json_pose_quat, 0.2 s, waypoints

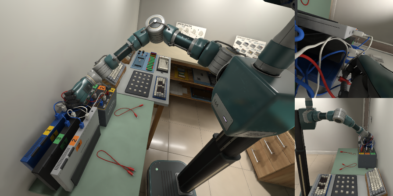R 717 -116 228, 87 15 -47, -19 98 -4, 1, tips 15 35 106, 19 56 109, 7 45 62, -10 43 56, -22 42 51. Base. Camera 440 328 716, -14 -72 -68, -99 4 16
{"arm": {"position": [0.717, -0.116, 0.228], "rotation": [0.514, -0.092, 0.852, 0.032], "gripper": 0.001, "thumb": [0.015, 0.035, 0.106], "index": [0.019, 0.056, 0.109], "middle": [0.007, 0.045, 0.062], "ring": [-0.010, 0.043, 0.056], "little": [-0.022, 0.042, 0.051]}, "base": [0.000, 0.000, 0.000]}

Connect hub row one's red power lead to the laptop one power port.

{"arm": {"position": [0.711, -0.119, 0.226], "rotation": [0.493, -0.094, 0.864, 0.029], "gripper": 0.000, "thumb": [0.018, 0.042, 0.103], "index": [0.021, 0.048, 0.104], "little": [-0.022, 0.042, 0.050]}, "base": [0.000, 0.000, -0.001]}
